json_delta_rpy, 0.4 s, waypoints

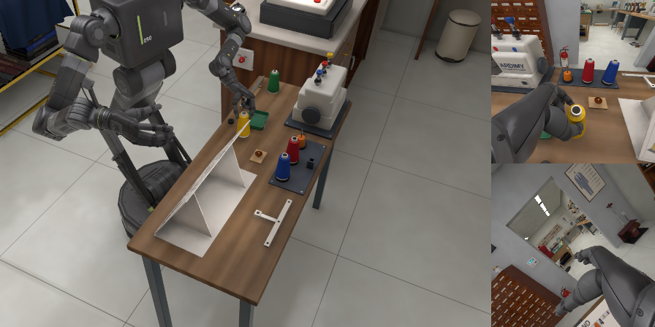R 501 -353 487, 46 88 -7, 89 -46 6, 96, tips 15 -12 123, 21 106 124, 4 106 125, -13 107 122, -28 104 102. L 373 152 120, 36 -45 -82, -79 -62 0, 21, tips 15 -21 124, 15 -70 125, 7 -44 64, -10 -40 58, -21 -40 52. Base. Camera 1235 -917 1240, -43 55 -71, 77 64 3

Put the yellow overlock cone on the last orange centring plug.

{"right": {"position": {"x": 0.3, "y": 0.0, "z": -0.1}}, "left": {"position": {"x": 66.8, "y": 38.5, "z": 36.6}, "rotation": {"roll": 0.4, "pitch": 0.9, "yaw": 1.5}, "grip": 0.07, "thumb": {"thumb_x": 1.3, "thumb_y": -19.6, "thumb_z": -5.0}, "index": {"index_x": 2.6, "index_y": 19.0, "index_z": -5.0}, "middle": {"middle_x": 0.0, "middle_y": -1.0, "middle_z": -1.6}, "ring": {"ring_x": 0.1, "ring_y": -1.2, "ring_z": -1.2}, "little": {"little_x": -0.1, "little_y": -1.2, "little_z": -1.2}}, "base": {"forward": -0.1, "left": 0.0, "turn_left": 0.0}}
